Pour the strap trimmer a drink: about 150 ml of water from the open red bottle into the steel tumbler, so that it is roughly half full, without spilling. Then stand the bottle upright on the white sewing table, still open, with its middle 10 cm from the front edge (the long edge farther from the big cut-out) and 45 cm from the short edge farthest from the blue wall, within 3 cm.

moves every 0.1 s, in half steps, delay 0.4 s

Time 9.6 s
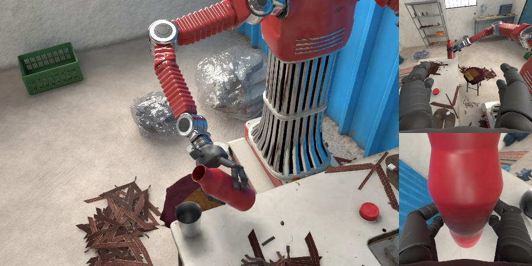C545 R509730417543528414423561482049t518467645i518532646m482537646r482464646e461684541 L645662502408531476479511597126t518574647i518426647m482426647r482574647e715710560

R502496502502500496500
R504500502501500492500
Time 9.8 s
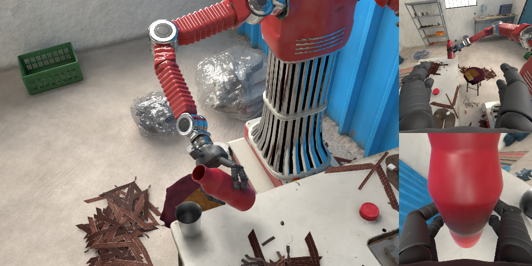C545 R509730417543529414423561482049t518467645i518532646m482537646r482464646e461684541 L645662502408531476479511597126t518574647i518426647m482426647r482574647e715710560

R506506501503500488500
R508510503504500482500
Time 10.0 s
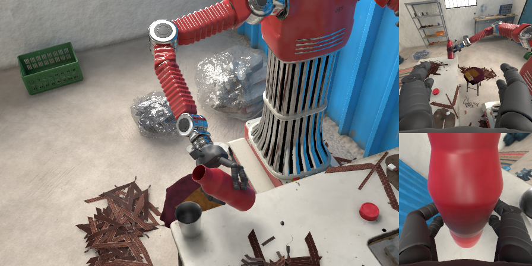C545 R509730417543529414423562482049t518467645i518532646m482537646r482464646e461684541 L645662502408531476479511597126t518574647i518426647m482426647r482574647e715710560

R510516503506500477500
R510524505508500473500
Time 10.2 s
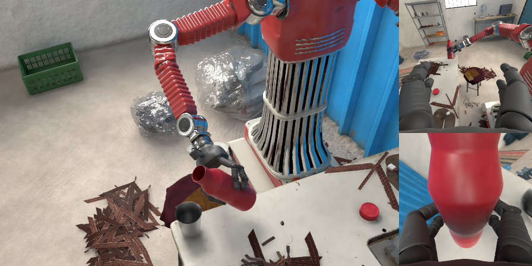C545 R509731417544528415425564482049t518467645i518532646m482537646r482464646e462684540 L645662502408531476479511597126t518574647i518426647m482426647r482574647e715710560

R510532505507500467500
R512534505507500465500
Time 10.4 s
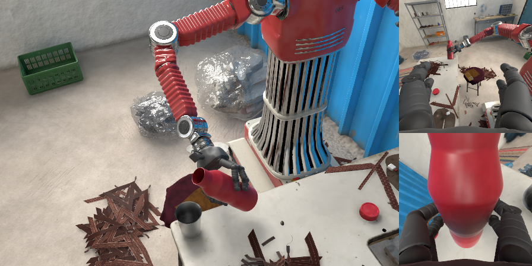C545 R510732417545526415429569483049t518467645i518532646m482537646r482464646e462685540 L645662502408531476478511597126t518574647i518426647m482426647r482574647e715710560

R510532505509500465500
R510524505509500463500
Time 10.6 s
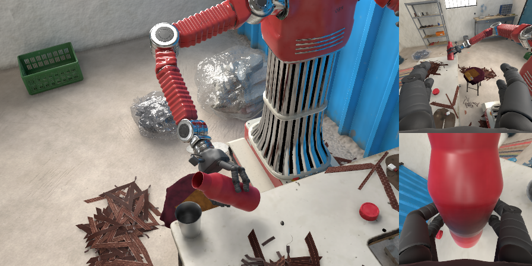C545 R512735417548524416436576485049t518467645i518532646m482537646r482464646e463687539 L645662502408531476478511597126t518574647i518426647m482426647r482574647e715710560

R506512503509500465500
R504500504507500471500
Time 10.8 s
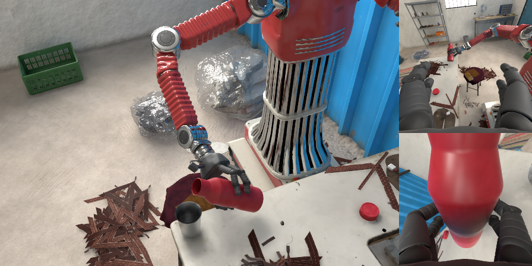C545 R513739417551520416446583487048t518467645i518532646m482538646r482464646e464690537 L645662502408531476478511597126t518574647i518426647m482426647r482574647e715710560

R504486504506500475500
R504480502504500480500t500533488i500452477m500449478r500549479
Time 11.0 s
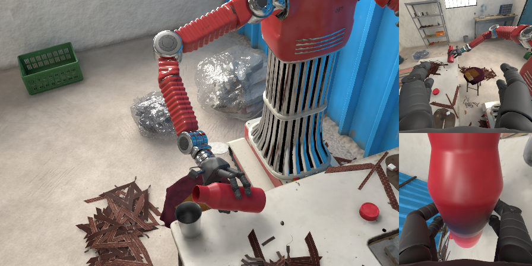C545 R514743417554514417462592491048t518467645i518532646m482538646r482464646e465692536 L645662502408531476478511597126t518574647i518426647m482426647r482574647e715710560

R500478502503500484500
R500480502503500488500
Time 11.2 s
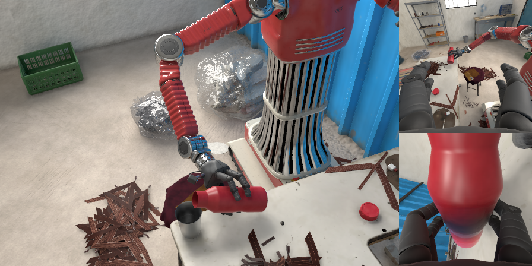C545 R515743418555512417469595493048t518467645i518532646m482538646r482464646e466694535 L645662502408531476478511597126t518574647i518426647m482426647r482574647e715710560

R500484502503500492500
R500486502501500494500
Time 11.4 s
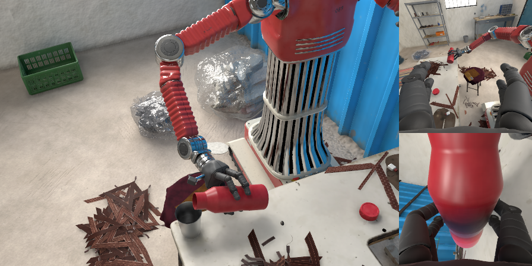C545 R515741418556508418478598495048t518468645i518532646m482538646r482464646e466694535 L645662502408531476478511597126t518574647i518426647m482426647r482574647e715710560

R500488502501500494500
R500490502501500494500
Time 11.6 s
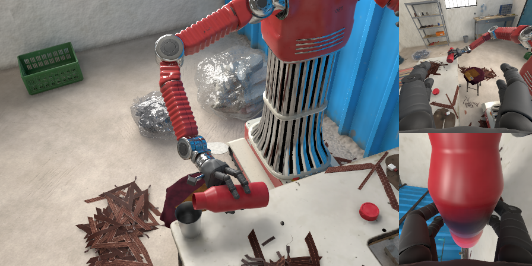C545 R515740418556507418482598496048t518468644i518532646m482538646r482464646e466694535 L645662502408531476478511597126t518574647i518426647m482426647r482574647e715710560

R500490502
R498490502500500498500
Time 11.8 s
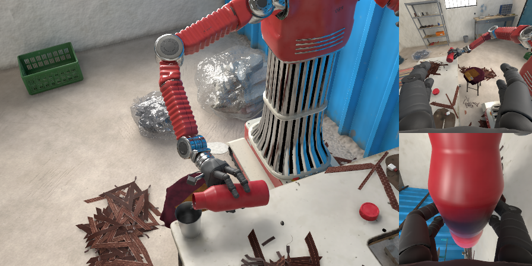C545 R515739418556506418484599497048t518468644i518532646m482538646r482464646e465693535 L645662502408531476478511597126t518574647i518426647m482426647r482574647e715710560

R498490502500500496500
hold
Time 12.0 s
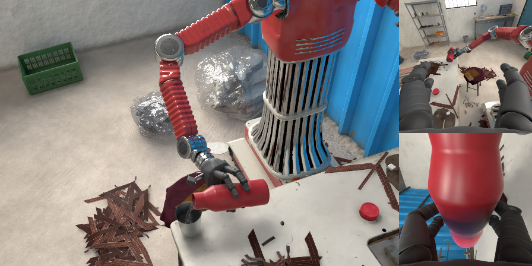C545 R515738418557505418487599497048t518468644i518532646m482538646r482464646e465693535 L645662502408531476479511597126t518574647i518426647m482426647r482574647e715710560

R500494502502500498500
R500492502502500496500
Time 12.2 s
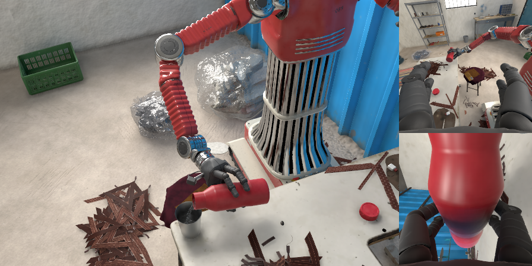C545 R515738418557505418487599497048t518468644i518532646m482538646r482464646e465693535 L645662502408531476479511597126t518574647i518426647m482426647r482574647e715710560

R500490502
R500492502500500498500
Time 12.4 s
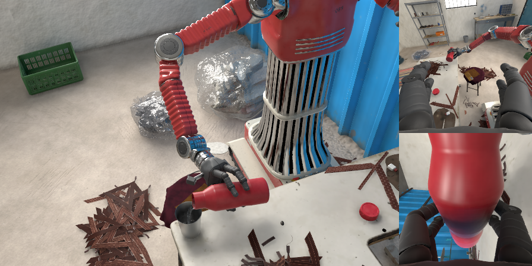C545 R515738418557504418489599497048t518468644i518532646m482538646r482464646e465693535 L645662502408531476479511597126t518574647i518426647m482426647r482574647e715710560

R500492502500500498500
R498492502502500496500
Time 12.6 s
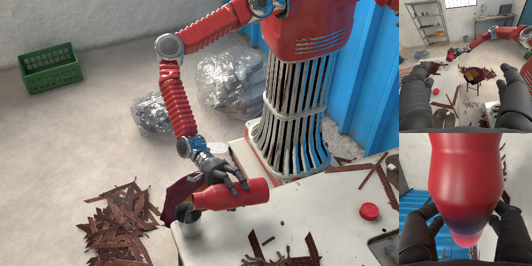C545 R515737418557504418490600498048t518468644i518532646m482538646r482464646e465693535 L645662502408531476479511597126t518574647i518426647m482426647r482574647e715710560

R498492502
R498492502500500498500
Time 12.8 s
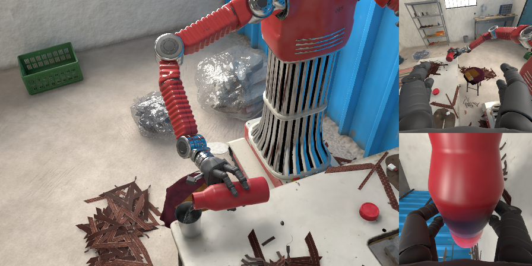C545 R515737418557503418491600498048t518468644i518532646m482538646r482464646e465693535 L645662502408531476479511597126t518574647i518426647m482426647r482574647e715710560

R500492502500500498500
R500492502502500498500
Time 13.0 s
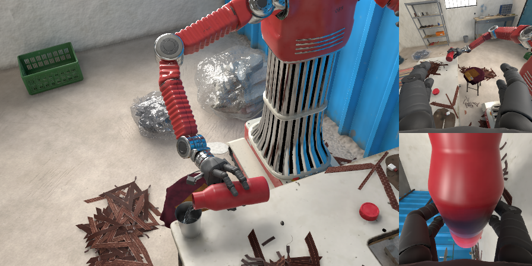C545 R515736418557503418492600498048t518468644i518532646m482538646r482464646e465693535 L645662502408531476479511597126t518574647i518426647m482426647r482574647e715710560

R500492502502500498500
R498492502500500498500
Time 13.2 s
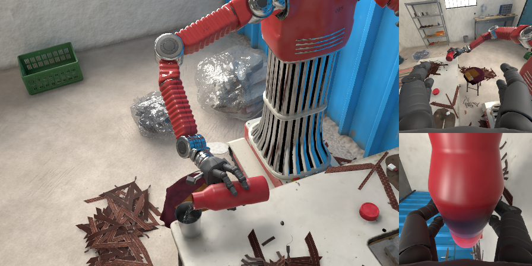C545 R515736418557503418493600498048t518468644i518532646m482538646r482464646e465693535 L645662502408531476479511597126t518574647i518426647m482426647r482574647e715710560

R498494502500500498500
hold
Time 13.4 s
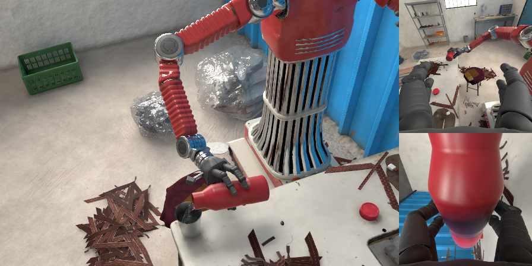C545 R515736418557503418494600499048t518468644i518532646m482538646r482464646e465693536 L645662502408531476479511597126t518574647i518426647m482426647r482574647e715710560

hold
hold
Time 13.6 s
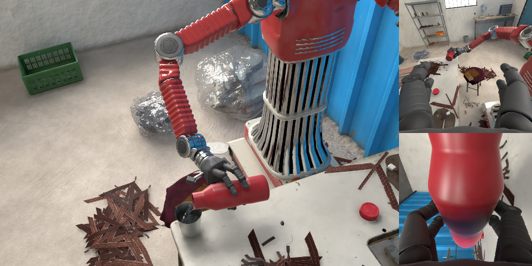C545 R515735418557502418495600499048t518468644i518532646m482538646r482464646e465693536 L645662502408531476478511597126t518574647i518426647m482426647r482574647e715710560

hold
hold
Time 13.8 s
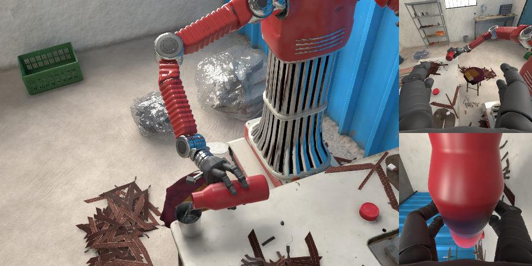C545 R515735418557502418495600499048t518468644i518532646m482538646r482464646e465693536 L645662502408531476478511597126t518574647i518426647m482426647r482574647e715710560

hold
hold
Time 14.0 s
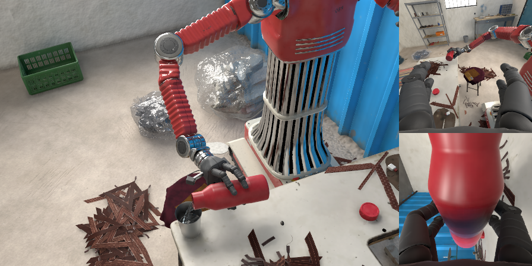C545 R515735418557502418495600499048t518468644i518532646m482538646r482464646e465693536 L645662502408531476478511597126t518574647i518426647m482426647r482574647e715710560

hold
R500496502500500502500
